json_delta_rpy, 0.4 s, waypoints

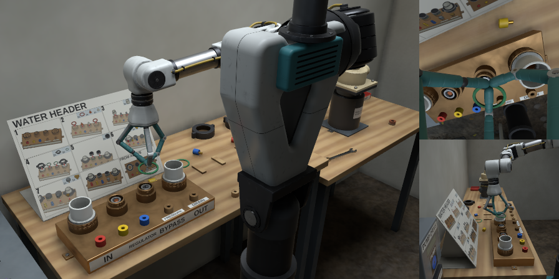R 484 -5 118, -9 6 -99, -78 -63 3, 2, tips 0 -6 166, 7 3 167, -8 4 167. Base. Camera -439 560 787, 67 -58 -47, -65 -76 1

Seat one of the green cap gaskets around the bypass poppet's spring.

{"arm": {"position": {"x": -2.5, "y": 14.5, "z": -28.9}, "rotation": {"roll": 0.5, "pitch": 0.3, "yaw": 1.5}, "grip": 0.00, "thumb": {"thumb_x": 0.0, "thumb_y": 2.0, "thumb_z": -1.5}, "index": {"index_x": -4.1, "index_y": -2.0, "index_z": -3.0}, "middle": {"middle_x": 4.8, "middle_y": -2.5, "middle_z": -2.2}}, "base": {"forward": 0.0, "left": -0.1, "turn_left": 0.0}}
